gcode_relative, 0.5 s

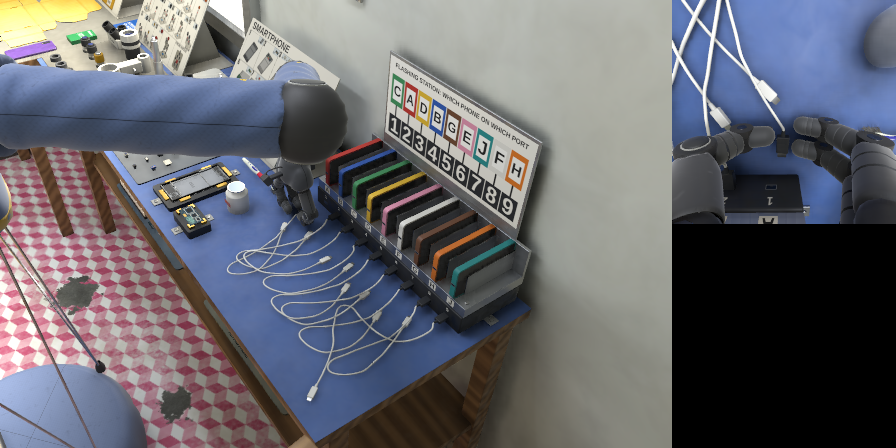R 736 -218 6, 3 1 -100, 9 100 1, 20, tips 0 -22 158, 15 20 160, -15 20 161. Base. Camera 107 -1206 1001, 45 60 -66, 81 -59 1

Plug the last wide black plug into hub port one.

G91 G1 X0.2 Y-2.4 Z-4.2 A-0.3 B-0.3 C6.9 S19.9
